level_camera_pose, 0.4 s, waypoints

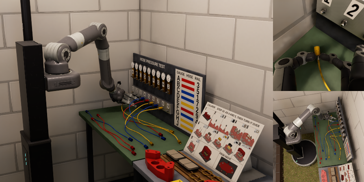R -96 778 2591, 42 70 58, 86 -10 -50, 9, tips 0 -20 158, 30 115 165, 0 13 160, -30 116 164. Base. Camera 830, 0 26 97, 100 1 0
R476694898542570558586490450009t500500500i500500500m500500500r500500500 B500500500

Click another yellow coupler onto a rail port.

R472683895554571546570493429000t500508497i500501499m500489494r500494504
